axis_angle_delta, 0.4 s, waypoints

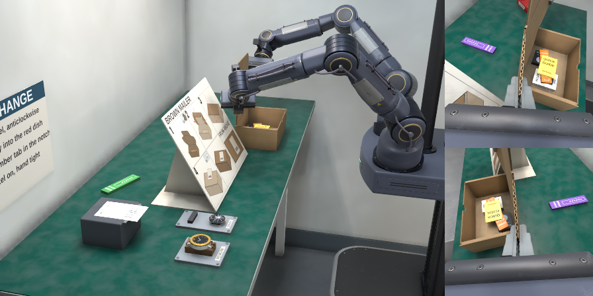R 608 -145 155, 12 78 -61, 99 -16 -1, 2. L 602 152 154, 22 -76 -62, -96 -28 1, 2. Base. Camera 201 1908 766, 23 -89 -39, -97 -25 0

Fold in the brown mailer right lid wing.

right position: -0.6 0.2 0.0; rotation: 0.00 -0.01 -1.00 9.3; gripper: 0.0
left position: -0.5 -0.2 0.0; rotation: 0.00 -0.03 1.00 8.4; gripper: 0.0
base: 0.0 0.0 0.0
